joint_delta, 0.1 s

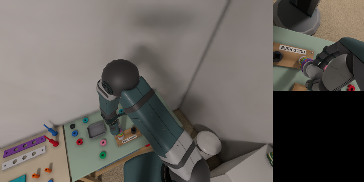R joints -40 46 118 16 -129, 396 240 237, 59 -11 -80, -79 14 -60, 34, tips 15 23 124, 23 70 125, 6 72 125. Torso joints 850. Base. Camera 16 164 1055, 62 -8 -78, -12 -99 0

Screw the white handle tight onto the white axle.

R499514461524797485t501509498i499496499m500494499 B500500500
